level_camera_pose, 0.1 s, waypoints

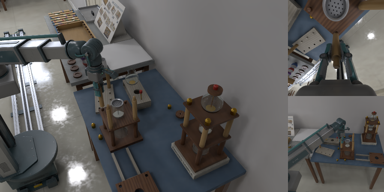R -213 734 856, 0 100 1, -34 1 -94, 21. Camera 1011, 0 67 75, 100 1 0
R447684464500600501466501406021

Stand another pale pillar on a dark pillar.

R447684463500600500466500406014
